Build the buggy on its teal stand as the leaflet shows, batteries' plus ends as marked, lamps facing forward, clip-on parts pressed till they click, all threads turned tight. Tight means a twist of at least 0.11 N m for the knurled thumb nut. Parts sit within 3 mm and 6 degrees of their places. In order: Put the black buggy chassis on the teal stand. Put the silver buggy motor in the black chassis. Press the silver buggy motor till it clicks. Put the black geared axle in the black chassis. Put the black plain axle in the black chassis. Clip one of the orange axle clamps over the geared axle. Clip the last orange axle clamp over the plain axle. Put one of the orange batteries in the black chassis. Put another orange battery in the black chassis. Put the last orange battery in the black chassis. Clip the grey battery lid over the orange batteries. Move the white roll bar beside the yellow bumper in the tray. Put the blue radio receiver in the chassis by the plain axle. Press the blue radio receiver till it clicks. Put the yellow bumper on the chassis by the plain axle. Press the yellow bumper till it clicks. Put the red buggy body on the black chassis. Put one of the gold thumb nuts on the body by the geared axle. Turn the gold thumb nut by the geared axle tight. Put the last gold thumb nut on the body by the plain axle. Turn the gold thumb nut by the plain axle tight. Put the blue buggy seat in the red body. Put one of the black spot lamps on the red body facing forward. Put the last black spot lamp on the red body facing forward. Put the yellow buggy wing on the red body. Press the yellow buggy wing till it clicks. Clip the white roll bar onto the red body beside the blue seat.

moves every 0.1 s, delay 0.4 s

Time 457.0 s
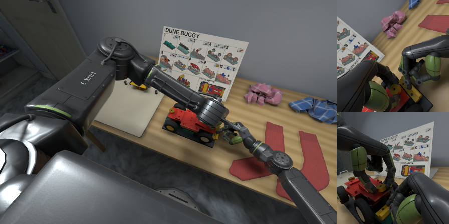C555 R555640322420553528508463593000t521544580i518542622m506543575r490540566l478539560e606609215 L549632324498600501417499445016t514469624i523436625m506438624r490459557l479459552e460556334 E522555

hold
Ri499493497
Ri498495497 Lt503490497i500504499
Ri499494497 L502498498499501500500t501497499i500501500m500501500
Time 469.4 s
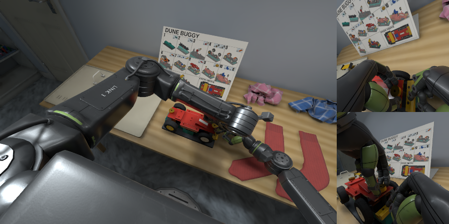C555 R555640322419552528508463593000t521544580i518542622m506543575r490540566l478539560e605609215 L548631324500600499535499406022t514473623i523435625m506436623r491460560l479460554e487572323 E522555

L499500502500552500500t502488497i499506499m500504499r500500497l501499498
L499499503500557499500t501488497r500500497l500499498
L500499502500557499500l500500498e460488521
L501500501500557500500t502487496r500500497l500500498
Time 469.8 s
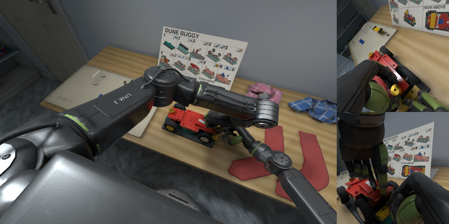C555 R554640322419552527508463593000t521544580i518542622m506543575r490540566l478539560e605610215 L548631324500600499567500426017t514469624i524436625m506437624r490460563l479460556e491570322 E522555

Ri500496498 L501500501500557500500r500499497l500499498
L501500500500558499500t503487497l500499498e457482514
L501500499500558499500t502487497l500499498
L501500499500554499500r499499499e468480507
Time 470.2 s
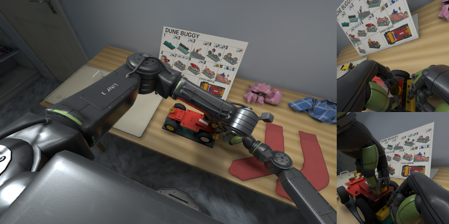C555 R555640322419552528508463593000t521544580i518542622m506543575r490540566l478539560e606609215 L549632324499600499494499400017t514469624i523437625m506438624r490460560l479460554e476565330 E522555

Ri500497498 L501500499501535499500t502488497i500503499m500501500
Lt501489497r499499499
L501500499500504499500t501494499i501500500m500498501r500498499
Lr500499500
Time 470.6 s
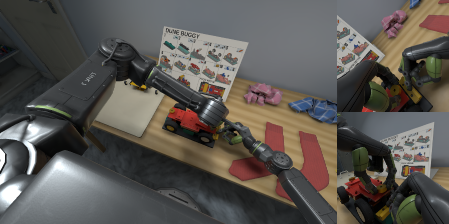C555 R555640322420553528508463593000t521544580i518542622m506543575r490540566l478539560e606609215 L549632324498600500423498436017t514470624i523437625m506439624r490459557l478459551e461556335 E522555

Ri500496498 Li500501500l500500501
Lt500495499i500501500m500501500
Ri500495498 L501499498501503499500t500498500m500501500l501500500
Ri501495498 L501499498501500499500t500501500i500499500m500499500r500500499l500500499
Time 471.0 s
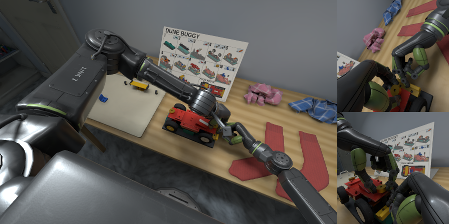C555 R555640322420552528508463593000t521544580i518542622m506543575r490540566l478539560e606610215 L549632324499600500412499453018t514470624i524437625m506438624r490457556l478458551e459555335 E522555

Ri501494497 L501499499500480500500t500503500i500496500m500497500
L500499499500458500500i500497500e524518495
L499499498501447500500
L500499497501445500500e541520488
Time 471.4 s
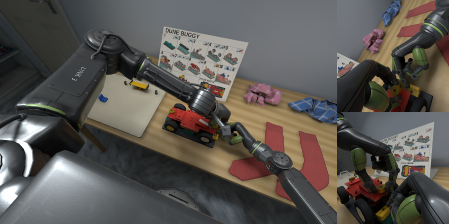C555 R555640322419552528508463593000t521544580i518542622m506543575r490540566l478539560e606610215 L549632324499600500414499450021t514472625i524437625m506437625r490457556l478458551e459555335 E522555

L499499498501444500500t501499500
Ri501494497 L499499498501444501500t501500500r500500501l501500501e541519482
L498499498501444501500
L498499499501444501500t501497499r500502510l501503509
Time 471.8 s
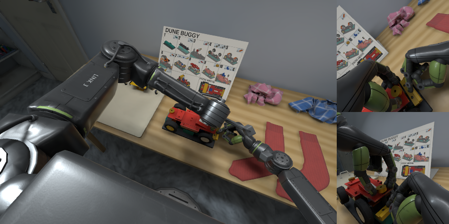C555 R555640322419552528508463593000t521544580i518541622m506543575r490540566l478539560e606609215 L549631324499600499464499407025t514474625i524434625m506435625r490458556l478458551e471563331 E522555

Ri501493497 L498500499500445500500t501493499i500502500m500501500r500502509l501503508e533510479
Ri501490495 L498499498500452500500t501496500i500503500m500502501r500501508e529491485
Ri501492496 L499499500501490500500t501495499i500501500m500501500r500500502
Ri503491496 L499500502501531500500t501491498i499503499m500503499r500500498l500499498e486494511
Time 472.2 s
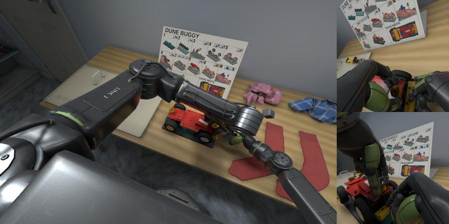C555 R555640322420553528508463593000t521544580i520541622m506543575r490540566l478539560e605609215 L548631324500600499544499410024t514474625i524434625m506435625r490458558l478459553e487572323 E522555

L499500502500552500500t502486496i499505498m500504498r500500497l501500497
Ri502492496 L499499501500556500500r500500497
Ri501495497 L500499501500556500500t501486496i499505499m500504499r500500497l501499497e462489520
Ri501496497 L500499501500556499500r500500497l501499497
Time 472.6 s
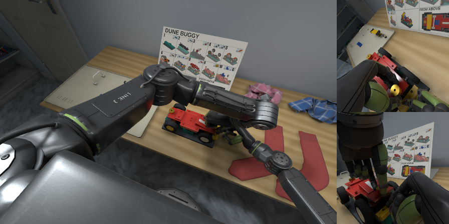C555 R554640322419552528508463593000t521544580i518541622m506543575r490540566l478539560e605610215 L548632324500600499560500420020t515471624i524436625m506437625r490460565l479461559e491569322 E522555

L500500501500557499500t500487496
Ri500497498 L501500500500557499500t500490497i500504499l500500499e458481514
L501500500500557500500t500496499i500501499m500501499r500500501l500500501
Ri500496498 L501500500500550499500t500501500i500499500m500498500
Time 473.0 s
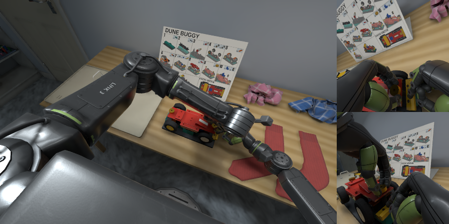C555 R555640322419552528508463593000t521544580i518542622m506543575r490540566l478539560e606609215 L549632324499600499473499404017t516470624i523437625m506438624r490460561l479460554e476565330 E522555

Ri500495498 L501499499500513499500t500502500i500497500m500497500e490496502
Ri501495498 L500499500501472499500t499501500
Ri501494498 L500499499501450499500e533518492
L500499498500445500500
